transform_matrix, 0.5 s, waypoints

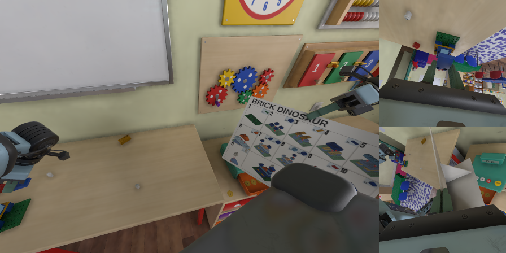R 289 -553 320, 43 59 -68, 32 -81 -50, 3. L 622 377 156, 3 71 -70, -100 5 0, 30. Base. Camera 179 -40 564, 67 -36 -65, -47 -88 0
right matrix: 0.844 0.322 0.429 0.289 0.008 -0.807 0.591 -0.553 0.536 -0.495 -0.683 0.320; gripper: 0.003
left matrix: -0.038 -0.999 0.034 0.622 -0.701 0.051 0.712 0.377 -0.713 0.004 -0.702 0.156; gripper: 0.030
base: 0.000 0.000 0.000

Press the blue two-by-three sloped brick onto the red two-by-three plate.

right matrix: 0.845 0.322 0.428 0.288 0.005 -0.804 0.594 -0.553 0.536 -0.499 -0.681 0.320; gripper: 0.000
left matrix: -0.038 -0.999 0.032 0.621 -0.699 0.050 0.713 0.472 -0.714 0.005 -0.700 0.175; gripper: 0.000
